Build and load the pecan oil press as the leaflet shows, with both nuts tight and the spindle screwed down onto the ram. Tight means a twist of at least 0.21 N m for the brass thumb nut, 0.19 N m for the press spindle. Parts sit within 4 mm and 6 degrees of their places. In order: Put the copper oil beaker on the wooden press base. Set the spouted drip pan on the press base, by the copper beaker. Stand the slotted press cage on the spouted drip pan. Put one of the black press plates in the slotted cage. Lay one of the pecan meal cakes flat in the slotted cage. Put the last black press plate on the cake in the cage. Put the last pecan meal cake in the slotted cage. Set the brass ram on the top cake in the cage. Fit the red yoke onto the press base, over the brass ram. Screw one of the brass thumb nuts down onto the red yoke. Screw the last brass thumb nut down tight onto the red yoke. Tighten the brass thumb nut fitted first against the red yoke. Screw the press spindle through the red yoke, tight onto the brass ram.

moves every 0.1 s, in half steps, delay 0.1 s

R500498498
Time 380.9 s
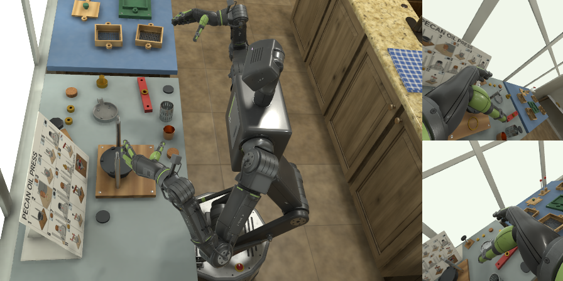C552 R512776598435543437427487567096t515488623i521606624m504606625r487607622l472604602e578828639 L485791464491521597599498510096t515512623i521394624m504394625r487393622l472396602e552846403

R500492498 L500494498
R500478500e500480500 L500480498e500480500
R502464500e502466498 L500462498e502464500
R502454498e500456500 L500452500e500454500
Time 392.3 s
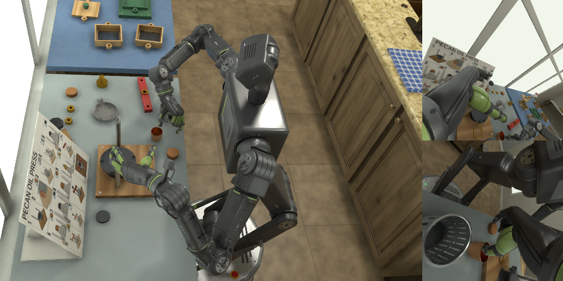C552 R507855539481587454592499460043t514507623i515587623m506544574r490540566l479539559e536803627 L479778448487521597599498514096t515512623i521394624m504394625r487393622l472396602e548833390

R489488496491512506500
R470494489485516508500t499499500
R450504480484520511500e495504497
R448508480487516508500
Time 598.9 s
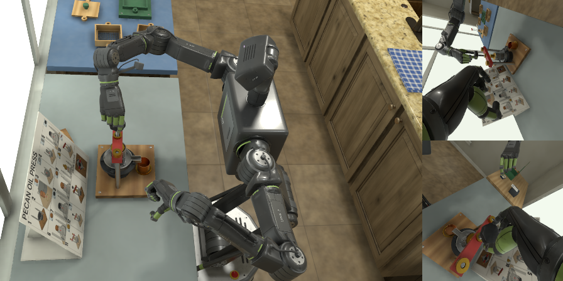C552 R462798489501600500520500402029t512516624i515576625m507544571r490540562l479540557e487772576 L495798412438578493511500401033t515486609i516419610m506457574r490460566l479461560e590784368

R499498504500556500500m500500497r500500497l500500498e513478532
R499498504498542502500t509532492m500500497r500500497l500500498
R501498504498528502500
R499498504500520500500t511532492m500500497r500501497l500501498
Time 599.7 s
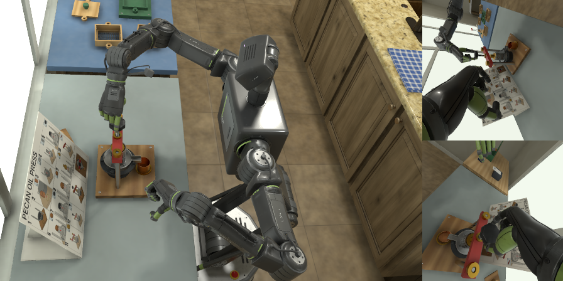C552 R462798489500600499494499400029t512516624i517576626m507544563r490541557l478541551e489770581 L495798413438578493511500401033t515486609i516419610m506457574r490460566l479461560e590784368

hold
Rt505517498i500483497l500500499
R503500504t500500501i501500500m500499501r501499501l500499501
Rt500498500i500502500
Rt501496500i501504500
Rt502490499i500510500m500500503r500500502l501500501
R502498502t502490500i498512500m500500506r499499504l501498503
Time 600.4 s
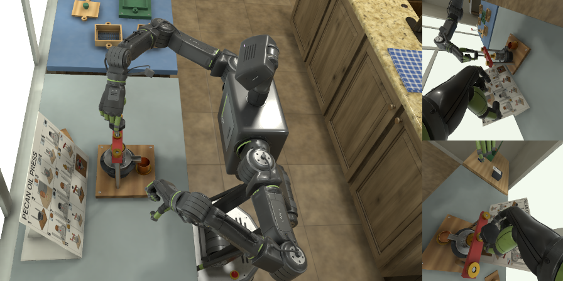C552 R462798489500600499493499400035t512512625i518580626m507544564r491541557l478541552e489770581 L495798413438578493511500401033t515486609i516419610m506457574r490460566l479461560e590784368

R502496502t502494500i498506500m500500506l501499505
Rt501499500m500500506r500500506l500500504
Rm500500505r500500504l500500502
Rt501501500r500501503l500500502
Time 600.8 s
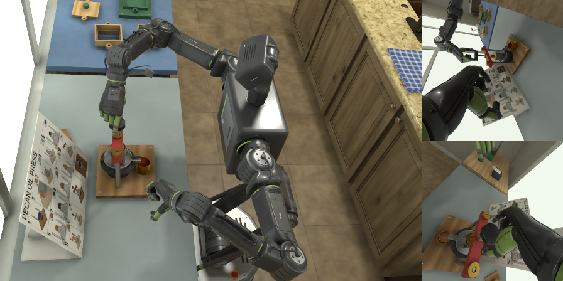C552 R462798489500600499493499400046t514504624i516589626m507543571r490540563l479540557e489770581 L495798413438578493511500401033t515486609i516419610m506457574r490460566l479461560e590784368

Rr500500502
R503488504t501503500i500498500l500500502
R503472504t501511500i500491500m500500499r500500499l501500500
R507464507499496506500t500505500i500496500m499500500r499500500l500500501
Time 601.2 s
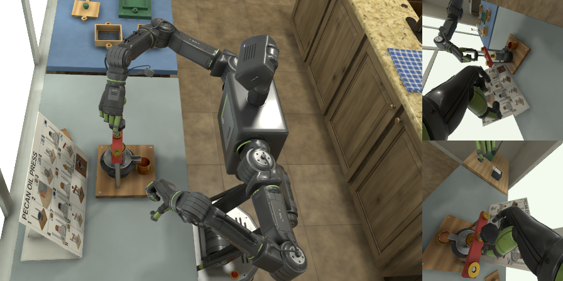C552 R462797489500600499493499400043t515507624i516587626m507543574r490540566l478540559e490768581 L495798413438578493511500401033t515486609i516419610m506457574r490460566l479461560e590784368

R515468518501492518500t499497500i499502500m500500501r500500501
R527472542500490526500m500500501r500500501
R541472568499488529500t500496500e536488573
R549472587500488526500
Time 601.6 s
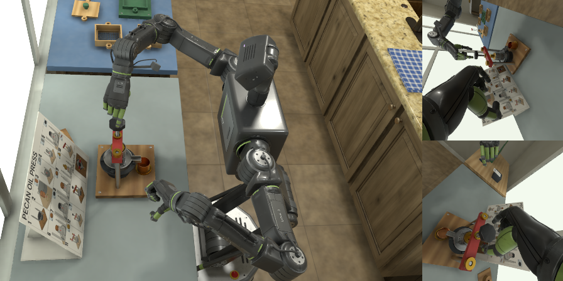C552 R465790495486599499499499400043t515507624i515587626m506543574r490540566l478540559e494766590 L495798412438578493511501401033t515486609i516419610m506457574r490460566l479461560e590784368

R551474593500490522500
R551478591499490520500
R551482587500490522500
R542484572501492520500
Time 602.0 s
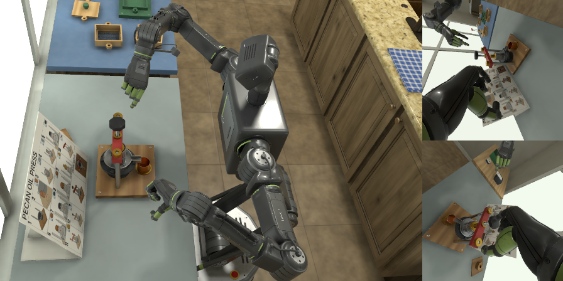C552 R475785515468595496507499400043t515506624i515587626m506543574r490540566l478540559e507768609 L495798413438578493511500401033t515486609i516419610m506457574r490460566l479461560e590784368

R531488554501492516500
R519492531502494510500
R508498513
R503498504
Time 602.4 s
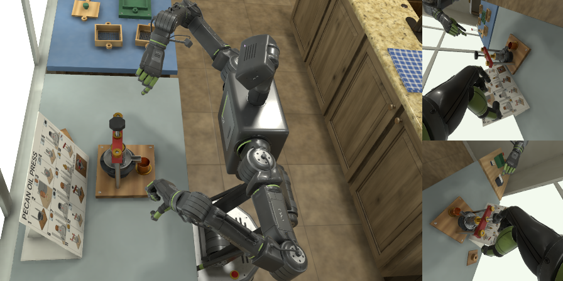C552 R481783524458591495512500401043t515506624i515587626m506543574r490540566l478540559e514770616 L495798413438578493511500401033t515486609i516419610m506457574r490460566l479461560e590784368

hold
hold
hold
hold
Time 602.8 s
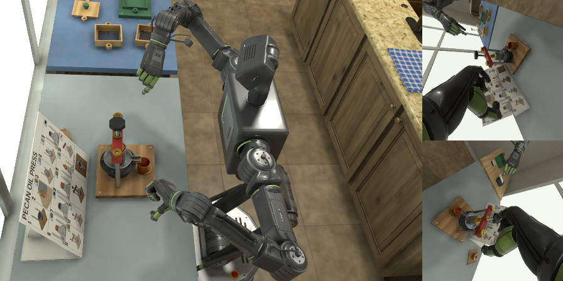C552 R481783524458591495512500401043t515506624i515587626m506543574r490540566l478540559e514770616 L495798413438578493511500401033t515486609i516419610m506457574r490460566l479461560e590784368

hold
hold
hold
hold
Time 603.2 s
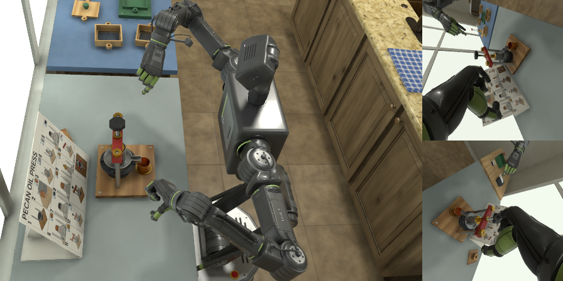C552 R481783525458591495512500401043t515506624i515587626m506543574r490540566l478540559e514770616 L495798413438578493511500401033t515486609i516419610m506457574r490460566l479461560e590784368

hold
hold
hold
hold
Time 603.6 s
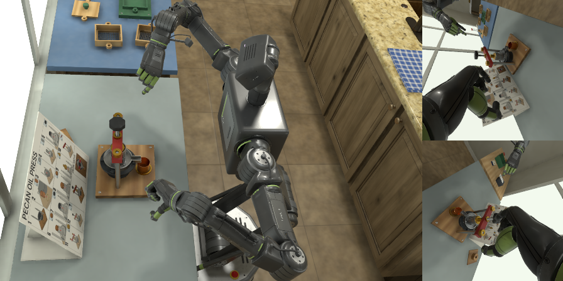C552 R481783524458591495512500401043t515506624i515587626m506543574r490540566l478540559e514770616 L495798413438578493511500401033t515486609i516419610m506457574r490460566l479461560e590784368

done
